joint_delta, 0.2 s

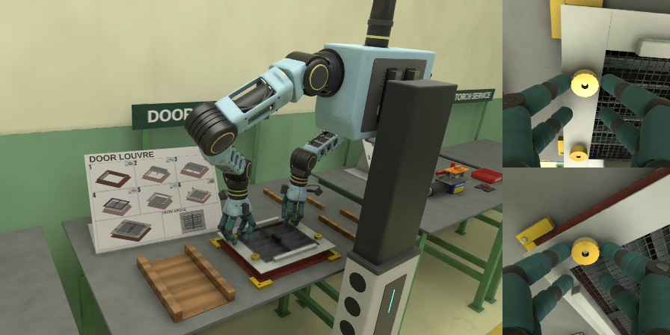R joints 46 9 -109 95 38 -70 -47, 235 50 59, 5 7 -100, -86 51 0, 26, tips 18 -21 131, 19 21 131, -19 20 131, -19 -21 131. L joints 2 69 -59 118 41 -61 146, 222 287 60, -9 -1 -100, 3 -100 0, 26, tips 19 21 131, 19 -22 131, -19 -22 131, -19 21 131. Torso joints 893. Base. Camera -606 924 685, 73 -59 -35, -60 -79 9

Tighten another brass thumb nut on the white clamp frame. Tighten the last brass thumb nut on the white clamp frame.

R522495481500526524400482t500505500i500494500m500495500r500504500 L477499522501503510625491t500495500i500505500m500504500r500495500 B500500500
